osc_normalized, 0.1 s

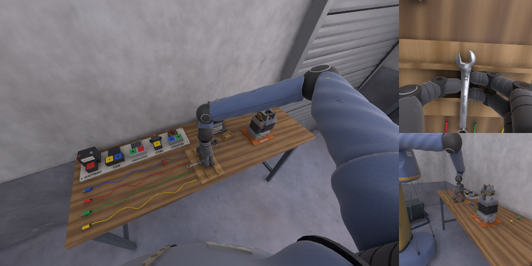R 623 -69 9, -1 -1 -100, -93 -38 1, 10, tips 0 -17 157, 15 16 159, -15 15 159. Base. Head -4 47. Camera 137 -10 800, 67 -4 -74, -6 -100 0

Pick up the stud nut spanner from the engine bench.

[0.000, 0.000, 0.000, 0.000, 0.000, 0.000, 1.00, 0.000, 0.007, 0.004, 0.000, 0.000, 0.000, 0.000, 0.000, 0.000, 0.000, 0.000, 0.000, 0.000, 0.000]
